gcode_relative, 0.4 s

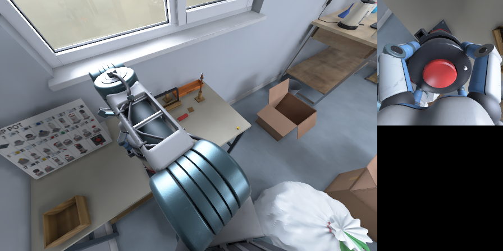R 279 285 323, 0 0 -100, 56 -83 1, 124, tips 0 -72 157, 71 0 158, 0 72 158, -71 0 158. Base. Camera 9 153 784, 53 -8 -84, -14 -99 0

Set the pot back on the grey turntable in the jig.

G91 G1 X-0.2 Y0.3 Z4.3 A0.0 B0.0 C0.0 S109.8
